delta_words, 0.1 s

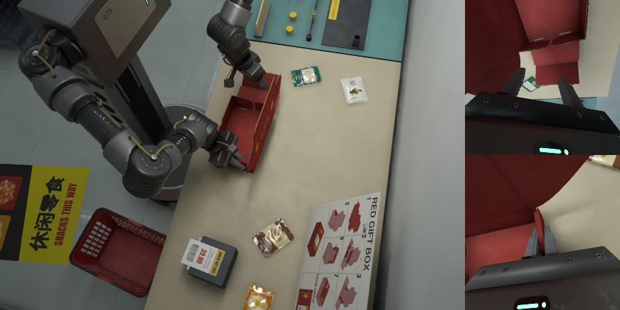R -82 1238 502, 54 82 -19, -33 0 -94, 9. L -25 1137 755, 27 96 6, -67 15 73, 66. Base. Camera 1288, -8 91 40, 100 9 0

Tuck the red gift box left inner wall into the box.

R down 2 tipaway 0 close 3 L right 25 up 5 away 37 tipaway 4 cw 20 tipright 6
